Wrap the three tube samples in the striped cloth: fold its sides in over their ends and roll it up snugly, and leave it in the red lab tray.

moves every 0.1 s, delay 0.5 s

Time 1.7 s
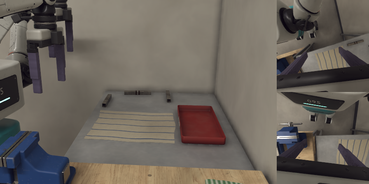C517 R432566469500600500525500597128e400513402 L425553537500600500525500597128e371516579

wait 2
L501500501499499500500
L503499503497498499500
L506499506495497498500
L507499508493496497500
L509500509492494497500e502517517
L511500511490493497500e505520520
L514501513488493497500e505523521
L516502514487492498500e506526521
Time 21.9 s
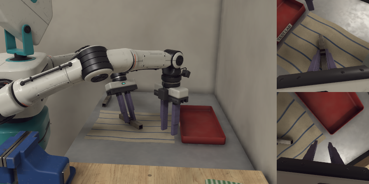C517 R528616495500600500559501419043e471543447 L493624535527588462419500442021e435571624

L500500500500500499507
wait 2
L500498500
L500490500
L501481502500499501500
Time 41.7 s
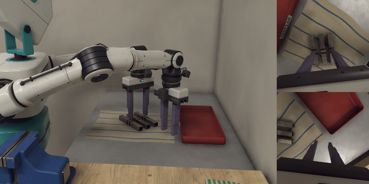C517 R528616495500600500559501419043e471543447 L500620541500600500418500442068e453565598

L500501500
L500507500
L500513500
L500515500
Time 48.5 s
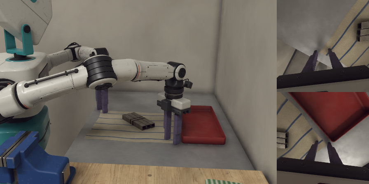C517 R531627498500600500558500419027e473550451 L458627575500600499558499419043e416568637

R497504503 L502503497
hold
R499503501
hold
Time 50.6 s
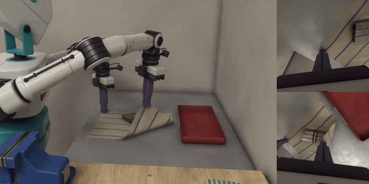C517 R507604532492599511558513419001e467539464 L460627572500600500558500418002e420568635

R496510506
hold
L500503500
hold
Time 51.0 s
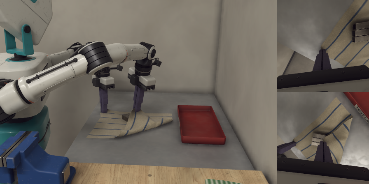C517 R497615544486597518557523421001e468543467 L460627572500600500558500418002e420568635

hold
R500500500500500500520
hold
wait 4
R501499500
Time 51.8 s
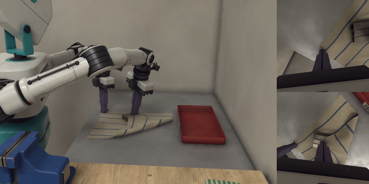C517 R496619547485597521556526422001e469546467 L460627572500600500558500418002e420568635

R502491498
R502481494500498500500
R496475486500492499500
R488476478499484497500
R479488474499477496500
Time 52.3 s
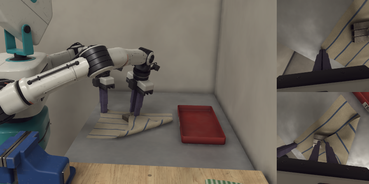C517 R496619547485597521556526422021e469546467 L460627572500600500558500418002e420568635

R473502474499472495500
R471508474499471495500
R471508473498471495500 L500501500
R471509473498471496500e497493478 L501494498
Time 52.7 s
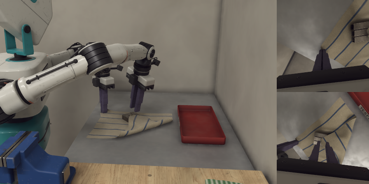C517 R496612543485597520561525425021e468542465 L460627572500600500558500418002e420568635

R471509473499471496500 L503483495
R471508473499471495500 L507469490
R471508474499471495500 L512461485
R472508474498472496500 L518461479499500500500
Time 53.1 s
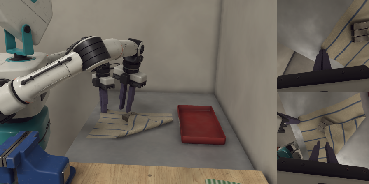C517 R485610532486598513587518454021e468537453 L460627572500600500558500418002e420568635

R472508474498472496500 L524466472498500499500
R473508475499472496500 L529473467497500498500
R475507476499475496500e494497484 L532480464497500497500
R480505482499481497500 L534492463497500497500
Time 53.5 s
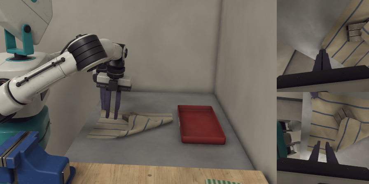C517 R472614520490599506599510497021e466535442 L462620569500600500558500419002e423565633

R487504488499487498500 L534504462496500496500
R494502494499493499500 L534515464495500496500
L531521468495500496500
L526526474496500496500
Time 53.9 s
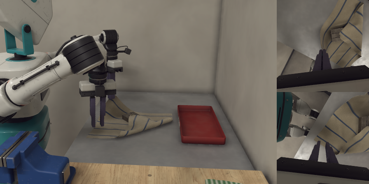C517 R460617508496600502592503539021e465535433 L472605558501600498558497419002e435557622

L521529479496500497500
L516525484496500497500
L511518490
L505509495
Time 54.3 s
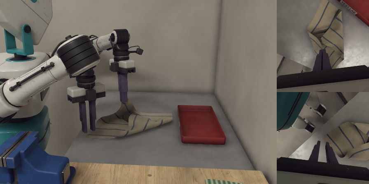C517 R454619502501600500581499558021e463534430 L487605541505600492558491419002e446557609

L501503498
hold
hold
hold
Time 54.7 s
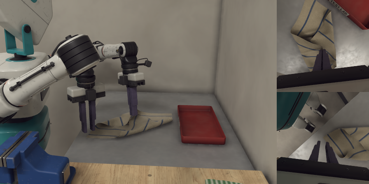C517 R454619502500600500581500558021e463534430 L497616532509599487557484419002e450563603

L500500500500500500520
hold
hold
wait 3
L500499500
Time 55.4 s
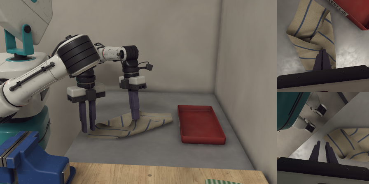C517 R454619502500600500581500558021e463534430 L498618530510599486557483420002e451564602

L499490502
L499480504500501500500e497488502
L504474512500508499500e495486505
L511475519501516497500
L518487523502523496500
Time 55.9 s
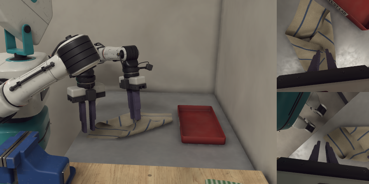C517 R454619502500600500581500558021e463534430 L498618530510599486557483420022e451564602

L522500524503527496500
L524507525504529496500
L524507525503529496500
L523507525503529496500
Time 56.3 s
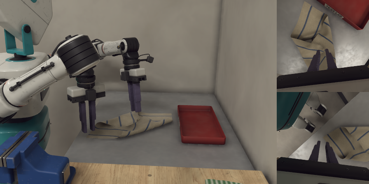C517 R453619502500600500581500558021e463534430 L499609534510598486549482415022e450560603

L524507525503529495500
L524507524503529495500
L524507524503529495500
L524507524503530495500
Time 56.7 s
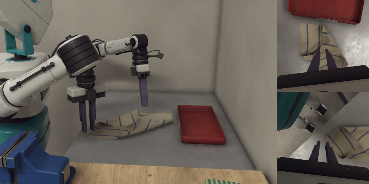C517 R454619502500600500581500558021e463534430 L509609545510598486510485402022e449561605

L524506525503529495500
L523506524503528495500
L521506522503525495500
L516504516503520496500
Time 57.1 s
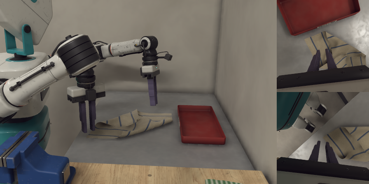C517 R454619502500600500581500558021e463534430 L519612556509598485466489406022e450563604

L511502511502514497500
L506501506
hold
hold
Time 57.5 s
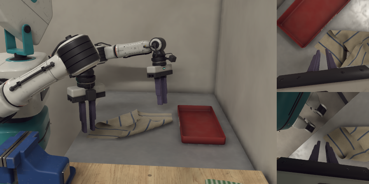C517 R454619502500600500581500558021e463534430 L529615567509598485430496429022e452564599

hold
R499505505500500500522 L504504493500500500516
R499510510 L508509487
R499515512 L508518488
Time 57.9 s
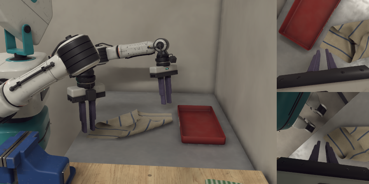C517 R454619502500600500581500558021e463534430 L533616571510598486419500442022e454564595

R499517512 L505525492
R499515509 L503523495
R499511504 L502515497
R499506500 L501507498
hold
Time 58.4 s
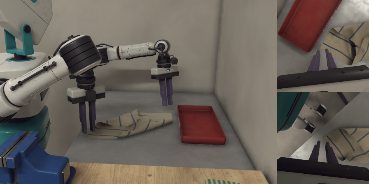C517 R453621504500600500581500558021e464535433 L535618568510598486419500442022e455565591

hold
hold
R500503499 L501504500
hold
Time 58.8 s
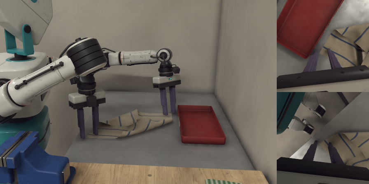C517 R453627508500600500581500558043e467537438 L536627565510598486419500442038e456569589

R500502499
hold
hold
R501502500500500501460 L500504499500500500462
R503502502500500501460 L498504498
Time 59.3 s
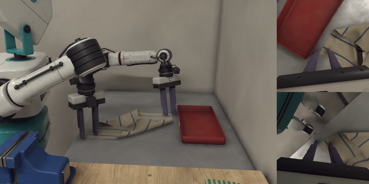C517 R453628508501600500581499558043e467537438 L536627565510598486419500442038e456569589

R505502503499500501460 L496504497
R506502504 L495504496
R506502504 L496505497
R505502503500500500490 L496505498
R504503502500500500495 L496504498
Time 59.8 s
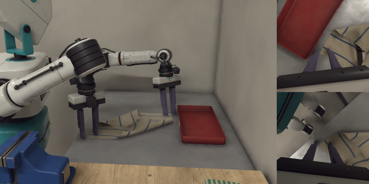C517 R453627508501600501581499558043e467537438 L536627565510598485419500442038e456569589

R504503502 L496505498
R503503501
hold
hold
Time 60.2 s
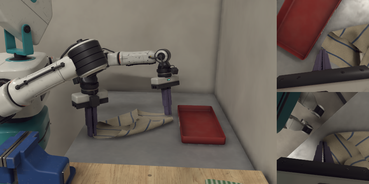C517 R456627510500600500581500558002e468538439 L534627563511598486419500442002e455569592

hold
R500502499 L497496499
R500501499 L494485497
R500500499500500500500 L491470493
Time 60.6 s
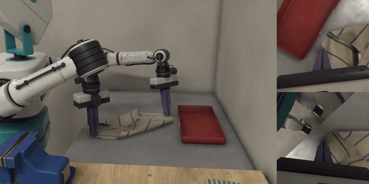C517 R457627511501600501581499558002e468538440 L533627563511598486419500442002e455570594

L485461490500500501500
R500499500501500499500 L478461485499500503500
R500497500 L472465481497500504500
R500497500501500499500 L467470477497500505500
R500497500 L463476475496500506500
